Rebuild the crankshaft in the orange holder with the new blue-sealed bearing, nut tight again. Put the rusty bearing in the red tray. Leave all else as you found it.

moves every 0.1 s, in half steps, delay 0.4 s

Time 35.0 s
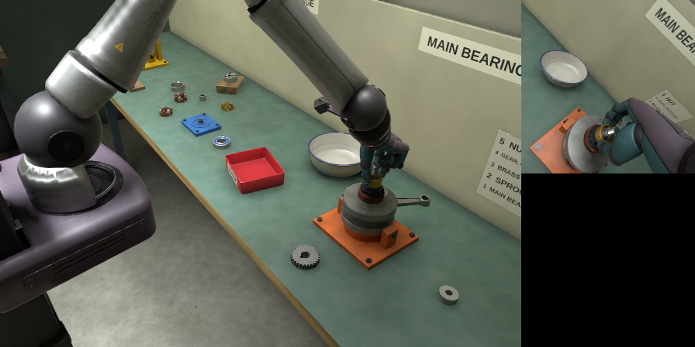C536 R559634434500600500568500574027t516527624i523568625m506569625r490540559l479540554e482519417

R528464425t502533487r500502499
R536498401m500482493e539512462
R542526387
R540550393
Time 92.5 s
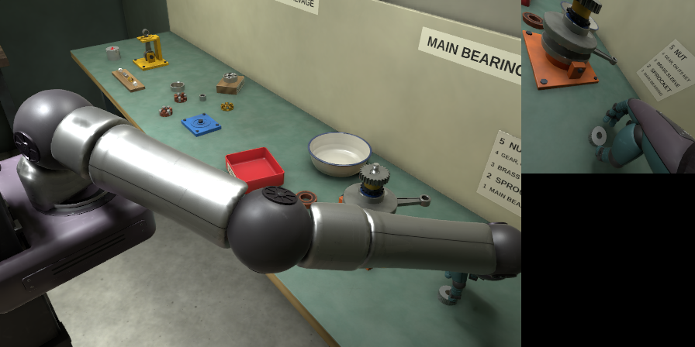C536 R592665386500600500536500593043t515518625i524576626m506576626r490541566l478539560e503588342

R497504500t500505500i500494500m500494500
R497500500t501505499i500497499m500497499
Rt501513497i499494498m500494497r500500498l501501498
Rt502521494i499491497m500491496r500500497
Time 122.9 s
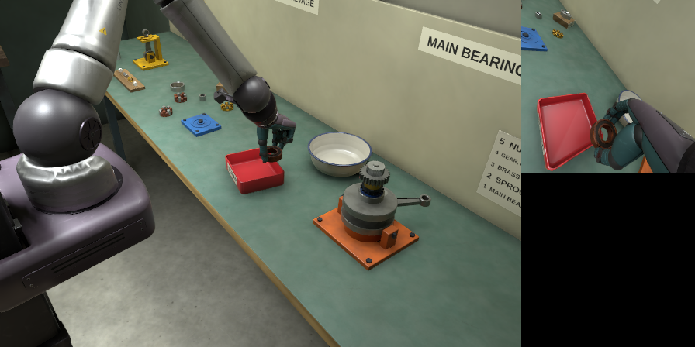C536 R505648480500600499547500588049t516515624i524579625m507579625r490542556l478542551e445524450

hold
hold
hold
R500498497
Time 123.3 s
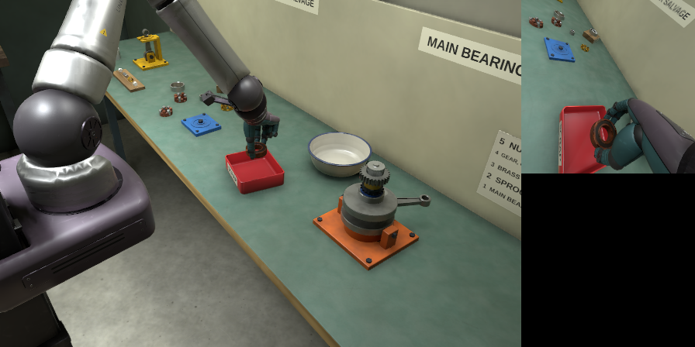C536 R496650487500600500530500595049t516515624i524579625m507579625r490542556l478542551e443526452

hold
R500500497
R501512498
R501526498
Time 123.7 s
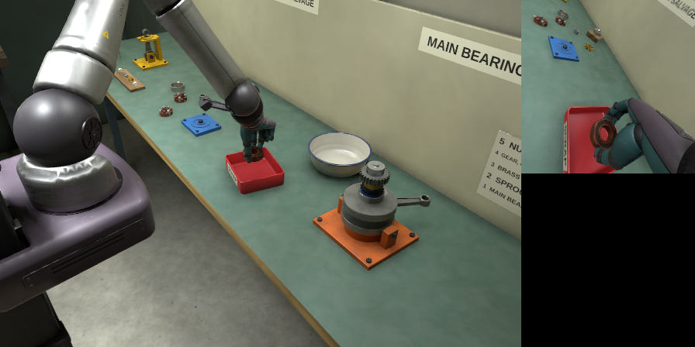C536 R494654488500600500528500596049t516515624i524579625m507578625r490542556l478542551e443529454

R501546498
R500558497
R500560497
R501556496
R500542497e504544521
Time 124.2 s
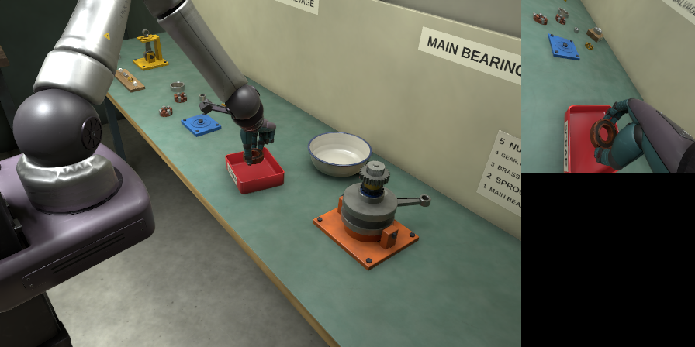C536 R494657489500600500528500596049t516515624i524579625m507578625r490542556l478542551e443530455

R499528494t502517497i499491499m500491498r500501500
R500516497t500506500i499497500m500497500
R500508497t500499500i500501500m500501500r500499500
Rt500497500i500503500m500503500r500499500
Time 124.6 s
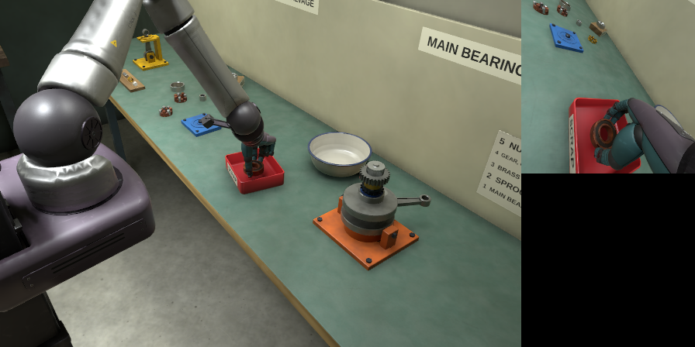C536 R494667489500600500528500596049t516515624i524579625m507578625r490542556l478542551e445539460

Rt500496500i500505500m500505500
Rt499495500i500506500m500506500r500499504l500499503
Ri500503500m500506500
Rt499499500m500505500r500499507l501498506
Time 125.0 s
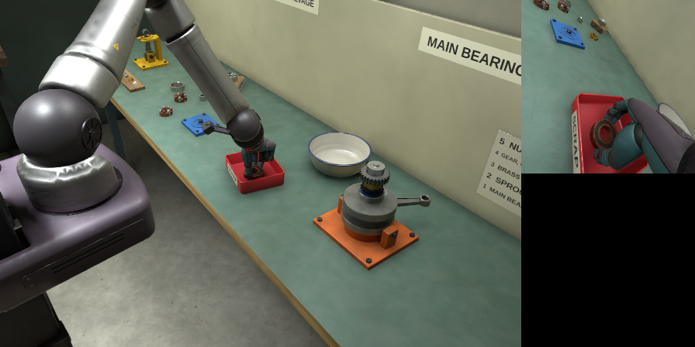C536 R494670489500600500528500596052t516513625i524580625m507580625r490542556l478542551e445543462

Rl501499503
Rr500500504
R500494497r500500502l500500502
R500486497m499500500r500500502
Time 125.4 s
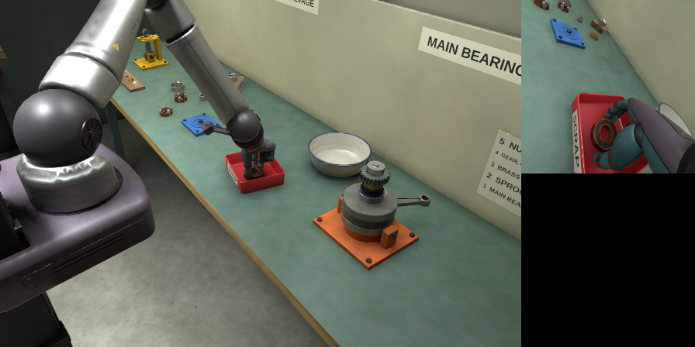C536 R494671489500600500528500596062t515508625i524585625m507585625r490541560l478541553e445543462

R501470498m500499500
R500450497m500498500l500500502
R500426497e490438468
R500404497e485418455
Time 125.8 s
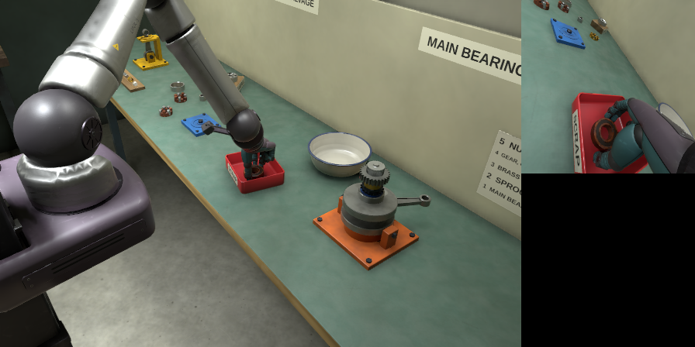C536 R494671488500600500528500596063t515508625i524585625m507587625r490540564l478540557e445543462

R500390497e481408444
R500384497e482406434
R500394497e482418436
R500414497
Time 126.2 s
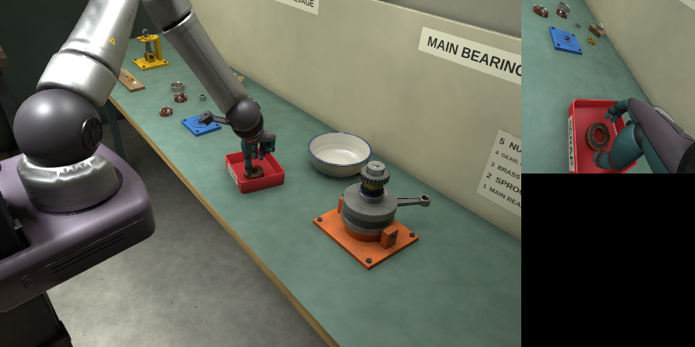C536 R494662488500600500528500596062t515508625i524585625m506586625r490540566l478539559e444537459

R500444497
hold
R500490497
hold
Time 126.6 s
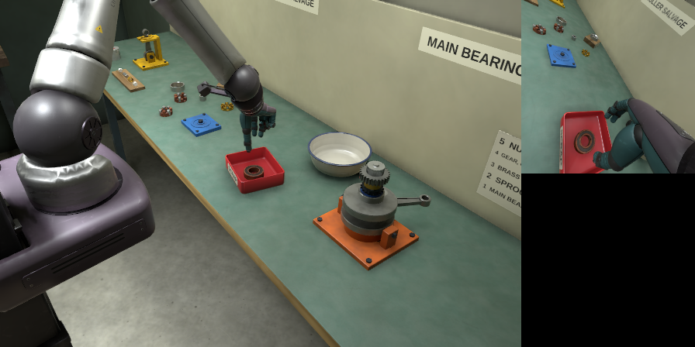C536 R494643488500600500528500596062t515508625i524585625m506586625r490540566l478540559e441521449

hold
hold
hold
hold
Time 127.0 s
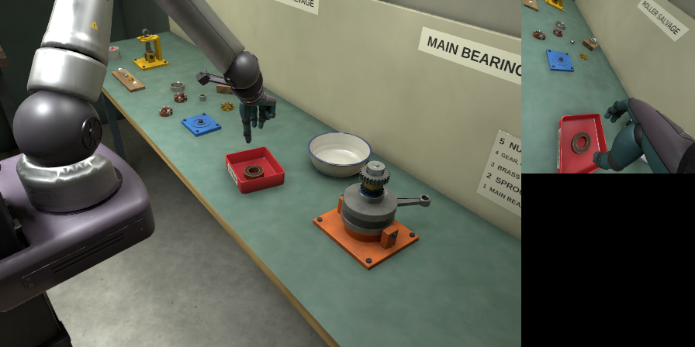C536 R494638489500600500528500596062t515508625i524585625m506586625r490540566l478540559e440516444

hold
hold
hold
hold
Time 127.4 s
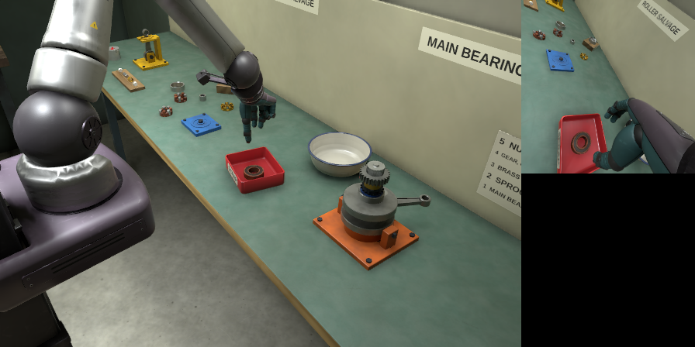C536 R494638489500600500528500596062t515508625i524585625m506586625r490540566l478540559e440516444

hold
hold
hold
hold
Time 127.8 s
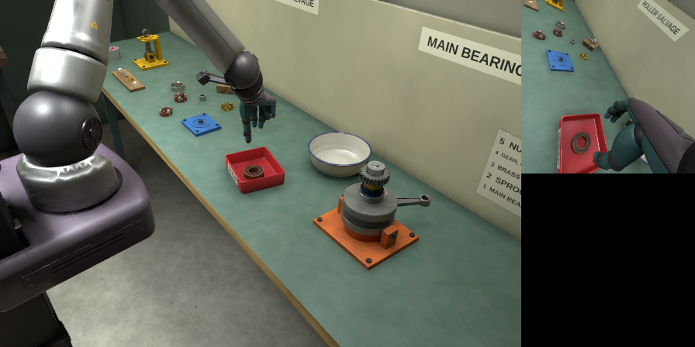C536 R494638489500600500528500596062t515508625i524585625m506586625r490540566l478540559e440516444

done
